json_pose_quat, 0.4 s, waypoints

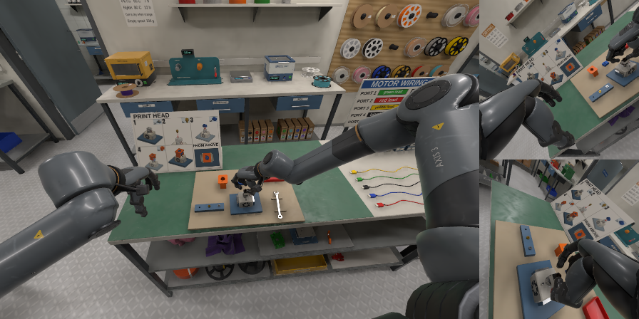R 577 -141 103, 0 1 -100, 81 59 1, 8, tips 17 29 108, 25 64 109, 6 44 75, -13 41 66. L 482 157 263, 0 0 -100, -99 15 0, 69, tips 17 -4 124, 27 -89 125, 6 -90 125, -13 -40 66. Camera 132 -20 668, 73 -17 -66, -22 -98 0
{"right": {"position": [0.577, -0.141, 0.103], "rotation": [0.003, -0.454, -0.891, -0.005], "gripper": 0.008, "thumb": [0.017, 0.029, 0.108], "index": [0.025, 0.064, 0.109], "middle": [0.006, 0.044, 0.075], "ring": [-0.013, 0.041, 0.066]}, "left": {"position": [0.482, 0.157, 0.263], "rotation": [0.001, -0.651, 0.759, 0.000], "gripper": 0.069, "thumb": [0.017, -0.004, 0.124], "index": [0.027, -0.089, 0.125], "middle": [0.006, -0.090, 0.125], "ring": [-0.013, -0.040, 0.066]}}

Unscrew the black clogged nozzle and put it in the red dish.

{"right": {"position": [0.575, -0.145, 0.102], "rotation": [0.001, -0.792, -0.611, -0.008], "gripper": 0.009, "middle": [0.006, 0.044, 0.074]}, "left": {"position": [0.482, 0.158, 0.263], "index": [0.028, -0.089, 0.125]}}
